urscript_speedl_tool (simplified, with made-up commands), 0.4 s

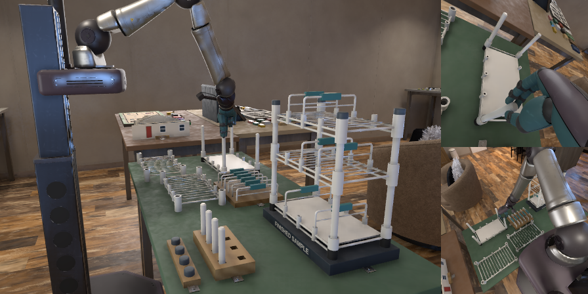R 10 280 1421, -1 100 2, 7 -2 100, 8, tips 14 33 124, 24 56 126, 6 56 125, -10 43 56, -22 42 51. Base. Camera 481, 0 23 97, 100 1 0

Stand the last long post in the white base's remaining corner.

speedl(in_tool([0.000, -0.001, 0.038, 0.00, 0.00, 0.00]), a=5)
rq_move(255)
set_thumb([0.000, 0.000, 0.000])
set_index([0.000, 0.000, 0.000])
set_middle([0.000, 0.000, 0.000])
set_ring([0.000, 0.000, 0.000])
set_little([0.000, 0.000, 0.000])
set_base([0.000, 0.000, 0.000])
